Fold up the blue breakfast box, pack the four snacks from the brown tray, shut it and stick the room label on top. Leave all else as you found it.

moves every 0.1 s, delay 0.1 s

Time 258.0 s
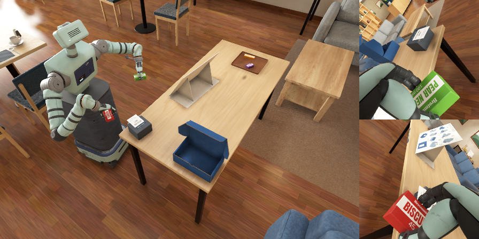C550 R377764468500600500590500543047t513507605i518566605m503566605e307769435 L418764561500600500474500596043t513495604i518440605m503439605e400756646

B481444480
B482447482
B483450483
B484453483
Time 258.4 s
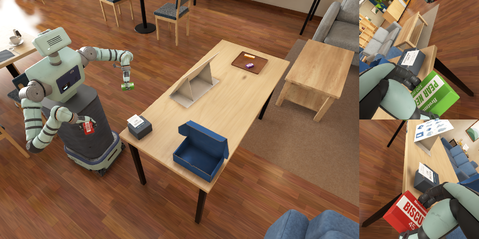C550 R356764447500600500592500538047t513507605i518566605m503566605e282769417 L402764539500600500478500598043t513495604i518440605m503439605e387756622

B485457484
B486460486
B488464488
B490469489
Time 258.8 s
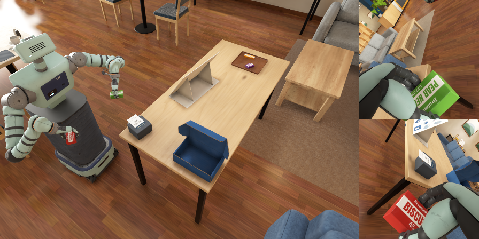C550 R337764431500600500594500534047t513507605i518566605m503566605e263769404 L387764520500600500483500599043t513495604i518440605m503439605e376756604

B491473491
B492477492
B494482494
B496487496
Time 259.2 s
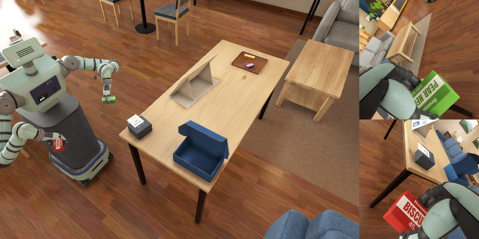C550 R324764420500600500595500531047t513507605i518566605m503566605e251769397 L377764508500600500486500599043t513495604i518440605m503439605e370756594

B498492497
hold
hold
hold
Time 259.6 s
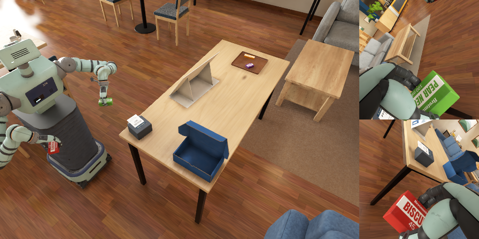C550 R322764418500600500595500530047t513507605i518566605m503566605e249769396 L376764506500600500487500599043t513495604i518440605m503439605e369756592

hold
hold
hold
hold
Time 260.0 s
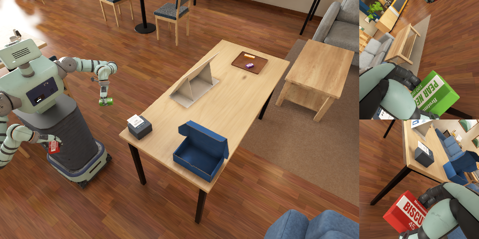C550 R322764419500600500595500530047t513507605i518566605m503566605e249769396 L376764506500600500487500599043t513495604i518440605m503439605e369756592

hold
hold
B501499501
B502496503
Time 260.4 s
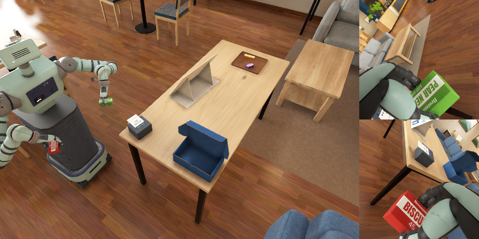C550 R322764419500600500595500530047t513507605i518566605m503566605e249769395 L376764506500600500486500599043t513495604i518440605m503439605e369756592

B504493506
B507490508
B509486511
B511483514
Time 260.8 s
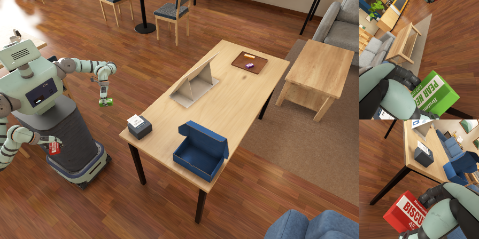C550 R325764415500600500594500533047t513507605i518566605m503566605e252769390 L376764504500600500484500599043t513495604i518440605m503439605e367756590

B512480516
B514477518
B517474521
B519472524
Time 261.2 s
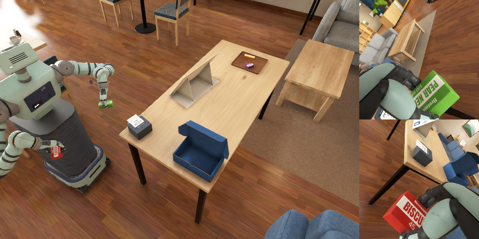C550 R332764406500600500592500539047t513507605i518566605m503566605e260769378 L377764498500600500477500597043t513495604i518440605m503439605e363756584

Rt500518498i499489498m501493498 B520469526
B522466528
B524463530
B526461532
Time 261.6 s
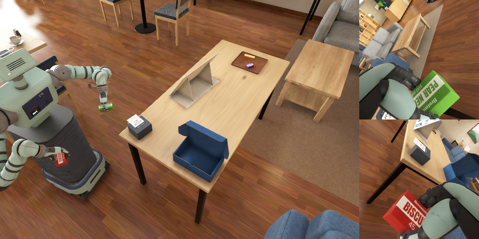C550 R343764394500600500588500547046t513507605i518566605m504566605e273769361 L379764490500600500469500595043t513495604i518440605m503439605e357756575

B527458534
B529456536
B531454538
B532452540
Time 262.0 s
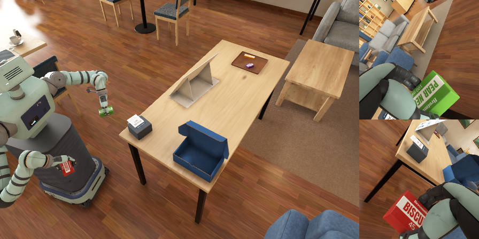C550 R358764381500600500582500557046t513507605i518566605m504566605e292769340 L383764480500600500458500591043t513495604i518440605m503439605e352756562

B533450541
B534449543
B536447545
B537445545
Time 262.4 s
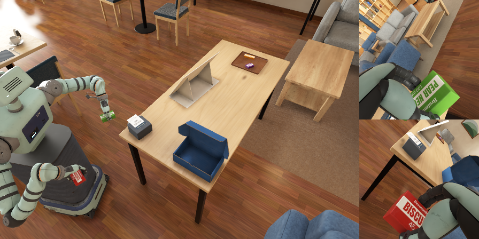C550 R374764369500600500575500566046t513507605i518566605m504566605e317769319 L388764471500600500448500585043t513495604i518440605m503439605e346756547

B538444546
B539443547
B540442549
B540441550
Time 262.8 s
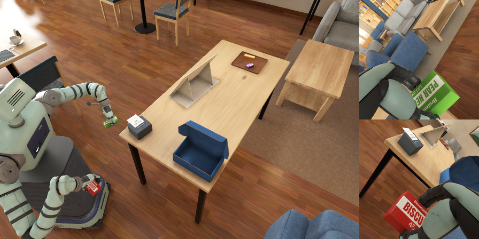C550 R400764356500600500563500578046t513507605i518566605m504566605e348769299 L397764458500600500434500575043t513495604i518440605m503439605e343756529

B541440550
B541440550
B541439551
B542438551
